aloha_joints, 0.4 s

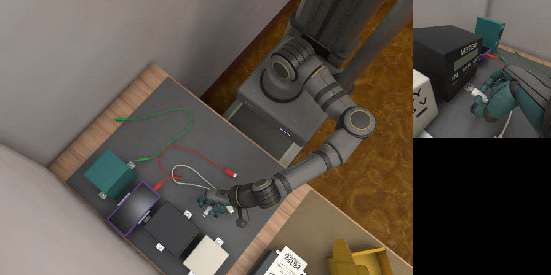R joints -82 86 -90 103 57 49 87, 549 82 49, 52 4 -85, 9 -100 0, 2, tips 16 28 91, 16 48 92, 5 38 53. Torso joints 518. Base. Camera 649 143 1158, -24 -18 -96, -64 77 1
[-1.440, 1.497, -1.564, 1.795, 0.998, 0.860, 1.514, 0.03, 0.016, 0.028, 0.091, 0.016, 0.048, 0.092, 0.005, 0.038, 0.053, 0.518, 0.000, 0.000, 0.000]

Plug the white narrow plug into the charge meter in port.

[-1.410, 1.538, -1.581, 1.734, 0.962, 0.948, 1.633, 0.00, 0.017, 0.035, 0.087, 0.017, 0.042, 0.089, 0.005, 0.038, 0.053, 0.517, 0.000, 0.000, 0.000]
